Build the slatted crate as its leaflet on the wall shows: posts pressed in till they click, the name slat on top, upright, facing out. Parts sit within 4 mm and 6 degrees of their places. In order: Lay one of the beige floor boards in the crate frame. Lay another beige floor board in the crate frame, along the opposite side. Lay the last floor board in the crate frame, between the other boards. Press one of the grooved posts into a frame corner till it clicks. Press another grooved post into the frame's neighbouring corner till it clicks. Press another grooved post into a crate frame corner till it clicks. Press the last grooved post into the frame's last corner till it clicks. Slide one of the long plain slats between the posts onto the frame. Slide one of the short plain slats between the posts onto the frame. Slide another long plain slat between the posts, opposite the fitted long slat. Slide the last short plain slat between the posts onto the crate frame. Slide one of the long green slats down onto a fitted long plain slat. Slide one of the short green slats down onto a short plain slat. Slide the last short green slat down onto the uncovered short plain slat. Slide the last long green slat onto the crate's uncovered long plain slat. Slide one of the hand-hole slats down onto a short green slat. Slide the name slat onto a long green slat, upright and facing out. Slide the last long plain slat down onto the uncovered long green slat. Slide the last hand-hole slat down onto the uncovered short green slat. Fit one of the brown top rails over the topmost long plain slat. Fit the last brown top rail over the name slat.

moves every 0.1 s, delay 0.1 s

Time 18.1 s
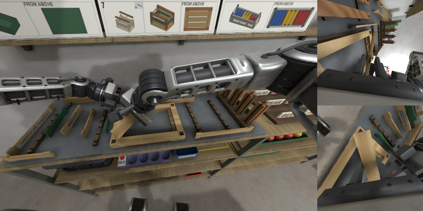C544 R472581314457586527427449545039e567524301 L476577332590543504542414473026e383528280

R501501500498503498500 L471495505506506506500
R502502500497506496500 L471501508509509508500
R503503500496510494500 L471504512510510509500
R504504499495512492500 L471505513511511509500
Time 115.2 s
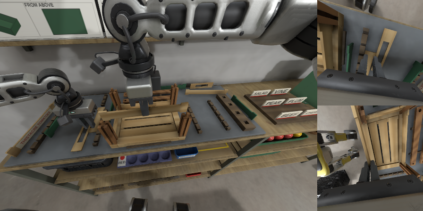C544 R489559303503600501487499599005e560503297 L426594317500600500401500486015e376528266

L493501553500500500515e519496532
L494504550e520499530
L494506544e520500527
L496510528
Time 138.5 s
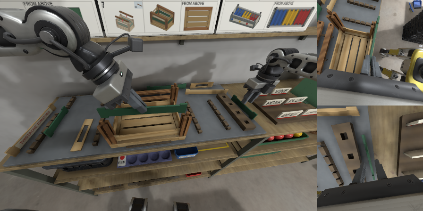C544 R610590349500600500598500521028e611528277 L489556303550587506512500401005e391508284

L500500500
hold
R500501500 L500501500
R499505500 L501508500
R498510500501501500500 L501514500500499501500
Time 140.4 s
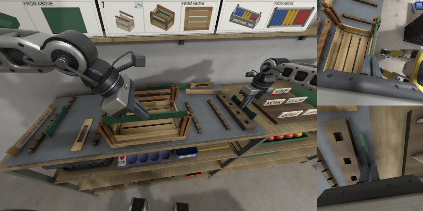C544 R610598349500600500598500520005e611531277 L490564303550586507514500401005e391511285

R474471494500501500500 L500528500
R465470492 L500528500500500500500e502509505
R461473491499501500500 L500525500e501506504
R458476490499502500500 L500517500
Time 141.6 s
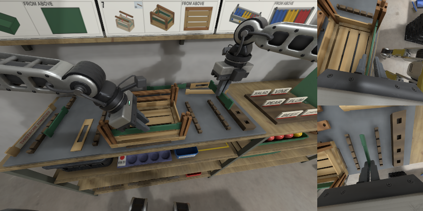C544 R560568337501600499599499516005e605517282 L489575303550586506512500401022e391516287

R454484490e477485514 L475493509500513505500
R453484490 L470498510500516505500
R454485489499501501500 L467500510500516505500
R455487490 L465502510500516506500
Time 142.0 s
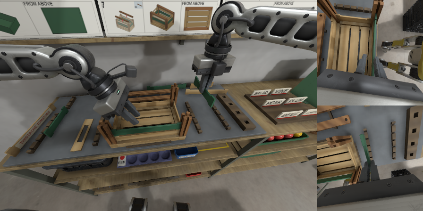C544 R539561332501600499599499515005e595511288 L479571306546589498494500400022e387517282

R459489491 L463503510501517506500
R470497493500501500500 L461504511502517506500e493501490
R483503496 L459504511502517506500
R493504499 L458505510502517506500
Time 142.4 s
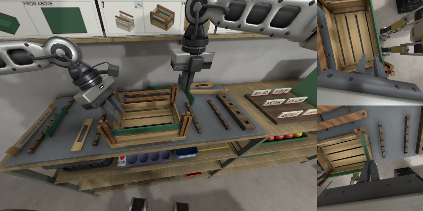C544 R522557328501600498599500513005e584508293 L463572311536593489470500405022e383519277

R498502500 L457507509502517505503
L456507508503517505500
L456507508504517505500
L456508508504516505500
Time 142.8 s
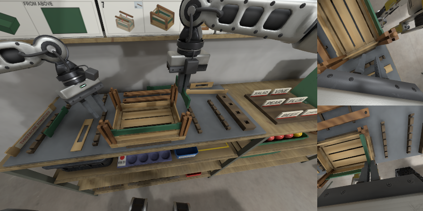C544 R520558328500600498599500513005e582509294 L443574315525595484446500416025e379521272

L455509508504516505503
L455509508504517505500
L456508507504517505500e495500488
L457508507504517504500
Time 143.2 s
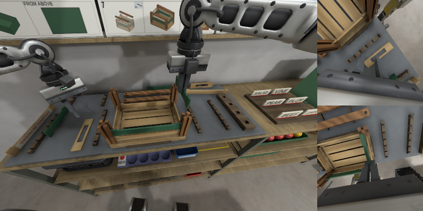C544 R520558328500600498599500513005e582509294 L423578318515598485427500432028e376524266

L457508508505517503500
L459510507505517503500
L461509507505516503500
L463508507506516503500
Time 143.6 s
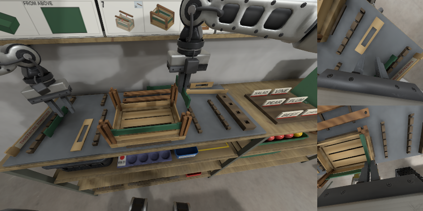C544 R520557328500600498599500513005e582509294 L404582321507599489412501453028e374525261

L465509506506517503500
L467510506505517502500
L471510506505515502500
L479511504504511501500
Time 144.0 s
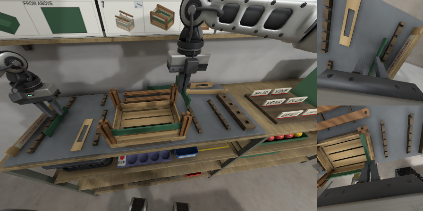C544 R520557328500600498599500513005e582509294 L388586324501600496403500477028e372528256

L488511502503506500500
L494507501501503500500
L498502500500501501500
L501500500
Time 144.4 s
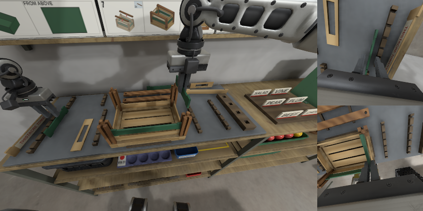C544 R520557328500600498599500513005e582509294 L382590325500600500401500488028e372529254

hold
R500501500 L500501500
R500508499 L500504500
R500515499499500500500 L500509499500499499500
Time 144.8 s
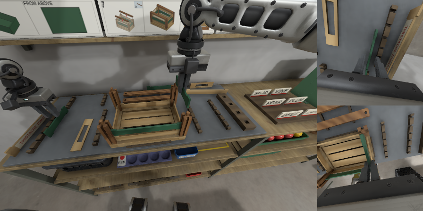C544 R520558328500600498599500513005e582509294 L382590325500600500401500488028e372529254

R500514500 L500512499
R500509500 L499514500
R500504501 L500513500
R500502502 L500510500501500500472
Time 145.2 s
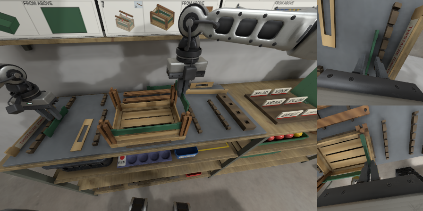C544 R520563328500600497599500513005e583511294 L382595325501600500401501488028e372529254

R500504501501500500500 L500506500
R500506500503500501500
hold
R500501500
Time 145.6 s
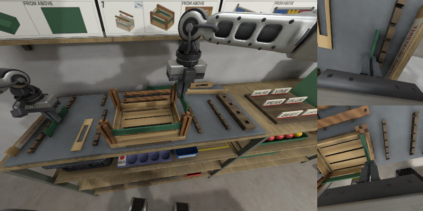C544 R520565328500600499599500513005e584512294 L382598325500600501401501488005e372530254

hold
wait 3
R500507500 L501493500
R500515500 L504485500
R500523500 L516478499
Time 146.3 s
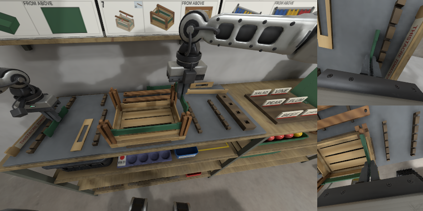C544 R520566328499600500599501513005e584513294 L382597325501600501401501488005e372530254

R500528500501500499500 L530473498
R500528500 L539472497500500501500
R500525499 L543473497
R500518499 L544474497e504489511
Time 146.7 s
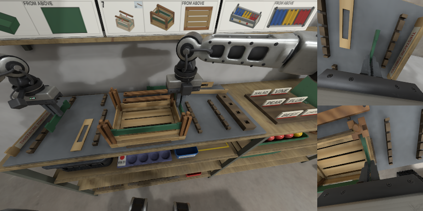C544 R520577328500600500599500513005e584518295 L394586324500600501401500488005e372528255

R500510500500500501517 L545475496501500499500
L546475496
R500500500 L546475496
R500493501 L545475497500500500500
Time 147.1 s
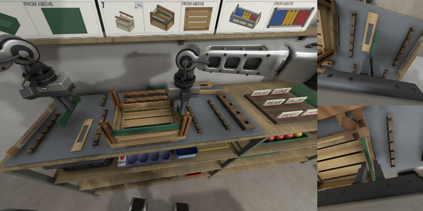C544 R520583328499600500599501513022e584521296 L414575323500600502401500487005e374524261

R500485500 L545475497
R502478499 L546476496e517480526
R505476499 L546477496e520478526
R516477496 L545478497501500500500e521480525
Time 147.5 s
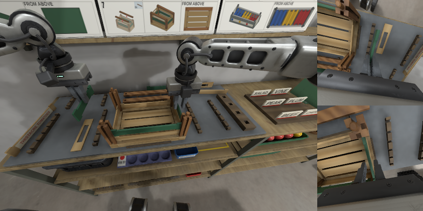C544 R520577328499600500599501513022e585518295 L434563321499600503401500487005e381517273

R529481493 L541482497e522482523
R540484491 L530492497
R545485489 L518501499
R547486488 L507503500
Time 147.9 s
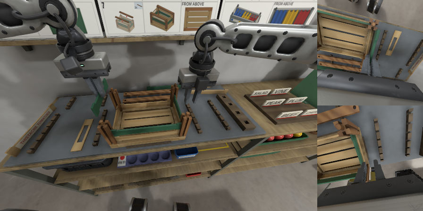C544 R532568325499600500599501513022e595515289 L451556320499600504401499487005e389509283

R547487488
R547487489e529498469 L500500500
R547487489e526497468
R546488489e524503469
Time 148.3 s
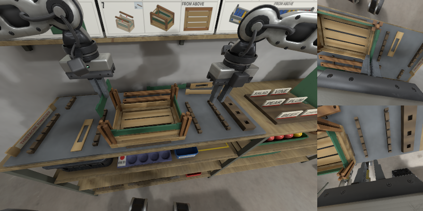C544 R553562320499600500599501513022e610514275 L453557320500600503401500487005e390509284

R543489490500501499500e520503471
R532492492e513503479
R519495495
R509498498
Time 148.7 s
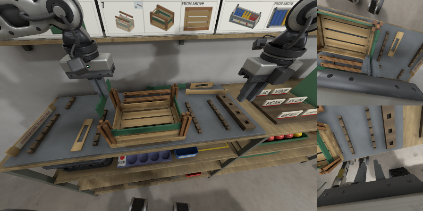C544 R571557316499600501599500512022e619515263 L453557320499600503401500487005e390509284

L500500500
hold
hold
L499508500
